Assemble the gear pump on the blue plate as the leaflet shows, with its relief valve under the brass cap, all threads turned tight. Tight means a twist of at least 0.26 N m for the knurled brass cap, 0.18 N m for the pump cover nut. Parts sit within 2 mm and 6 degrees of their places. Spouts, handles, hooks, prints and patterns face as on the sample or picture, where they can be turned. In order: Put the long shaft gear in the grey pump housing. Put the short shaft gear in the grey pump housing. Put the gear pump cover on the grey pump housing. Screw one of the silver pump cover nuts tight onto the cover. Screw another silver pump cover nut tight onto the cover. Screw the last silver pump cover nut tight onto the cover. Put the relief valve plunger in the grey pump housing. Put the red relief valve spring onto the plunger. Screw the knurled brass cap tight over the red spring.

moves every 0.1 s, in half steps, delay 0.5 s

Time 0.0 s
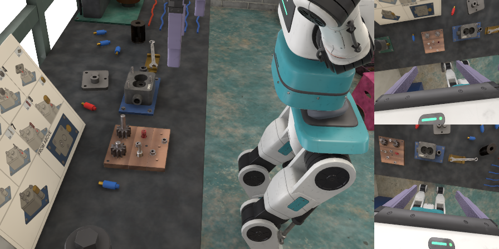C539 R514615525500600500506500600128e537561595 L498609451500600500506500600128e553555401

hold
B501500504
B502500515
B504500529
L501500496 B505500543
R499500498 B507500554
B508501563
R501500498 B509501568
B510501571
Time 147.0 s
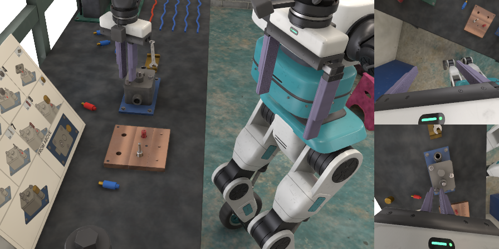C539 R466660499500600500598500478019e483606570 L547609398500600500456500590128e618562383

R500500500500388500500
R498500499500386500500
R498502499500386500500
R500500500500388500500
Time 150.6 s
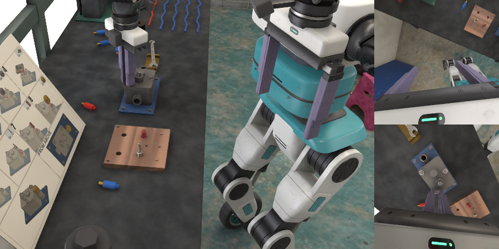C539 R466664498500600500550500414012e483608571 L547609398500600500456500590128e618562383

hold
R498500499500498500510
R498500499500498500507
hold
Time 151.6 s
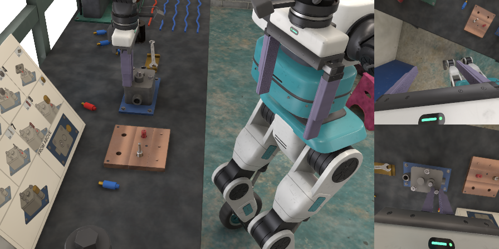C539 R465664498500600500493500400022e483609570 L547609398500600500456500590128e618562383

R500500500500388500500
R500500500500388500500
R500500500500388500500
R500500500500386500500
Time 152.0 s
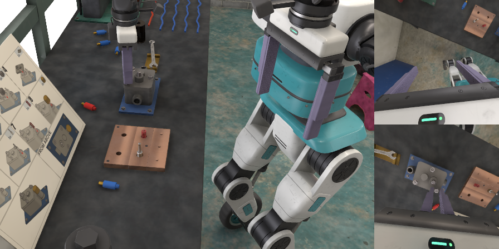C539 R466660498500600500538500407019e483607570 L547609398500600500456500590128e618562383

R500500500500386500500
R500500500500388500500
R500500500500388500500e500494500
R500500500500388500500
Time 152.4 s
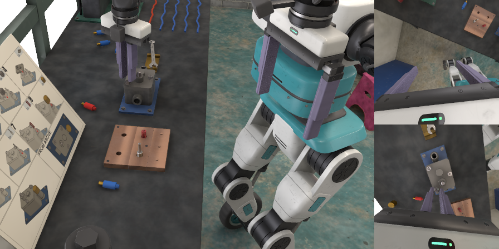C539 R466660498500600500595500468019e483607570 L547609398500600500456500590128e618562383

R500500500500388500500
R500502500502386501500
R500500500502386501500
R500500500500388500500
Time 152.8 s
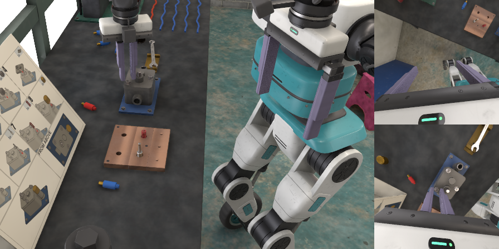C539 R466660498500600500586500551019e483606570 L547609398500600500456500590128e618562383

R500500500500388500500
R499502502500390500500
R500516500500400500500
R500528500502418501481
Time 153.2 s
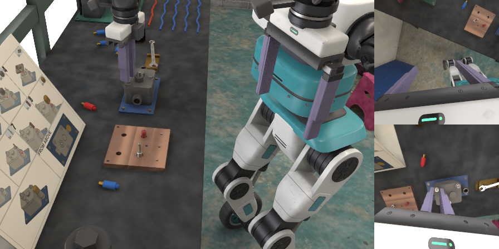C539 R466660498500600500516500599019e483606570 L547609398500600500456500590128e618561383

R500520500502452501500
R500506500500484500500
hold
hold
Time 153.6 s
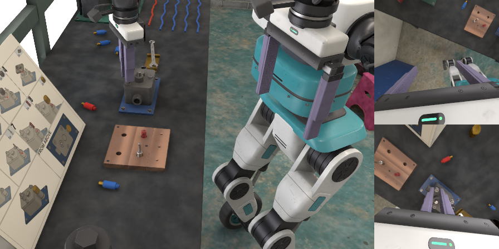C539 R466661498500600499437500578019e483607571 L547609398500600500456500590128e618561383

hold
R500500500500508500500
R500500500500546500500
R500500500500588500500
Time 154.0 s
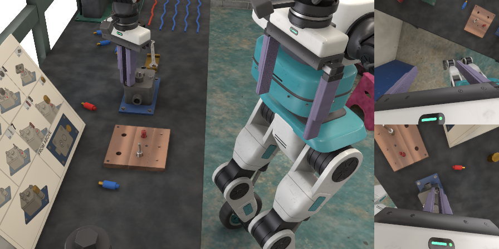C539 R466664498500600500417500556012e483608571 L547609398500600500456500590128e618561383

R500500500500606500500e501496504
R500500500500608500500
R500500500500610500500
R500500500500610500500
R500500500500608500500
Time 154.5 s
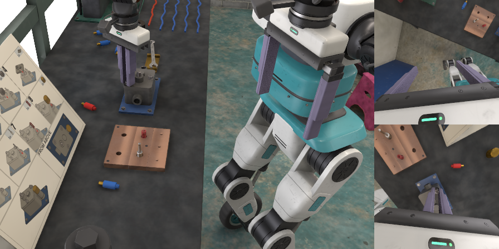C539 R466664498500600500433500574012e483608571 L547609398500600500456500590128e618561383

R500500500500608500500
R500500500500610500500
R500500500500610500500
R501500498500610500500
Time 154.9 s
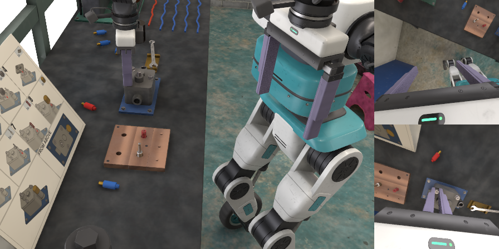C539 R466664498500600500510500599012e483608571 L547609398500600500456500590128e618561383

R501500498500608500500
R501500498500608500500
R500500500500610500500
R500500500500610500500e499494502
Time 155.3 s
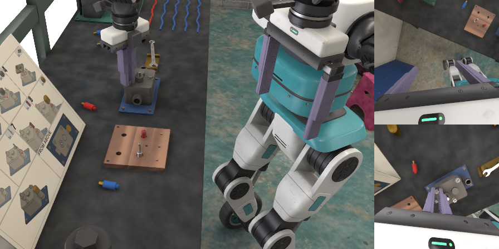C539 R466664498500600500581500559012e483609571 L547609398500600500456500590128e618561383

R500500500500610500500
R500500500500608500500
R500500500500608500500
R500500500500610500500
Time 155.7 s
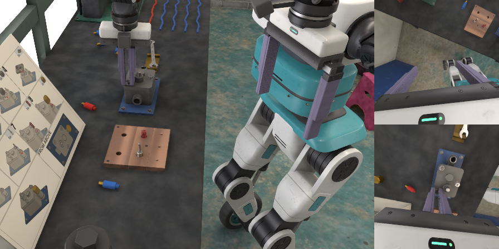C539 R466664498500600500598500480012e483610571 L547609398500600500456500590128e618561383

R500500500500602500500
R500500500500562500500
R500500500500522500500
hold
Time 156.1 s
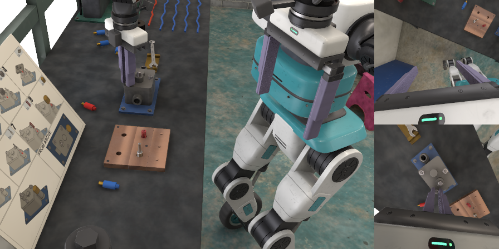C539 R466664498500600500551500414012e483609571 L547609398500600500456500590128e618562383

hold
R500500500500500500510
R500500500500500500507
hold
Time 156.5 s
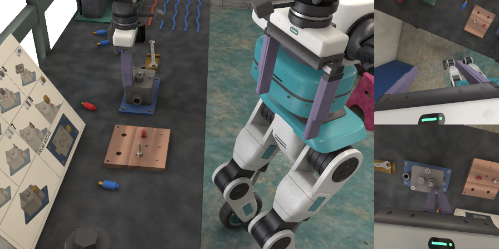C539 R466664498500600500494500400012e483610571 L547609398500600500456500590128e618562383

hold
hold
hold
R500498500500492500500
R500484500500452500500
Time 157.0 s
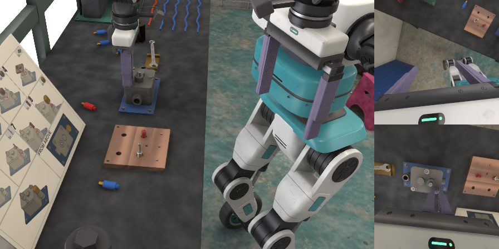C539 R466664498500600500493500400021e483610571 L547609398500600500456500590128e618562383

R500470500500412500500
R500478500500394500500
R500492500500388500500
R500500500502386501500
